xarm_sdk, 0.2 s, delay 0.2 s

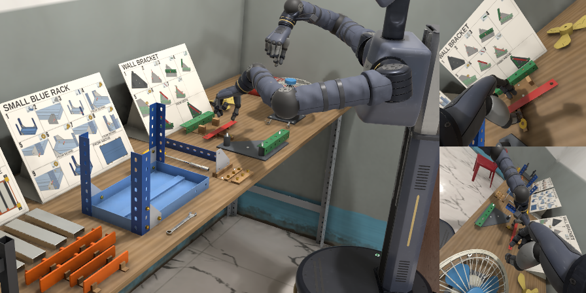R 411 -230 1053, 0 1 -100, 50 87 0, 7, tips 15 31 124, 15 63 125, 6 43 74, -10 40 66, -21 39 59. L 587 -70 880, 6 -3 -100, -90 42 -7, 39, tips 15 -20 124, 24 -74 125, 7 -74 125, -10 -40 66, -21 -39 60. Base. Camera 464 2002 1638, 6 -92 -39, -99 -9 5
right.set_servo_cartesian([410.9, -229.7, 1053.0, 179.8, -0.3, 150.1])
right.set_gripper_position(65)
right.move_thumb(14.8, 30.8, 124.2)
right.move_index(15.5, 63.1, 125.5)
right.move_middle(5.9, 43.1, 74.5)
right.move_ring(-9.8, 40.2, 65.9)
right.move_little(-21.4, 38.9, 59.3)
left.set_servo_cartesian([587.3, -70.5, 880.1, -176.0, -0.3, -115.0])
left.set_gripper_position(344)
left.move_thumb(14.8, -20.0, 124.1)
left.move_index(23.7, -73.9, 125.4)
left.move_middle(6.5, -73.8, 125.1)
left.move_ring(-9.8, -39.9, 66.3)
left.move_little(-21.5, -39.1, 59.9)
base.move(0.0, 0.0, 0.0)

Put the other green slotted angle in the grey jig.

right.set_servo_cartesian([410.9, -229.9, 1052.9, 179.7, -0.3, 150.1])
right.move_thumb(14.9, 30.6, 124.2)
right.move_index(15.2, 62.5, 125.4)
right.move_middle(5.7, 43.2, 74.7)
right.move_ring(-9.9, 40.2, 65.4)
right.move_little(-21.2, 38.9, 59.4)
left.set_servo_cartesian([669.2, -113.4, 878.4, -174.9, -0.2, -115.0])
left.set_gripper_position(347)
left.move_thumb(15.0, -19.8, 124.1)
left.move_index(23.7, -74.2, 125.4)
left.move_middle(6.5, -73.4, 124.8)
left.move_ring(-9.8, -40.0, 66.6)
left.move_little(-21.1, -38.4, 59.4)
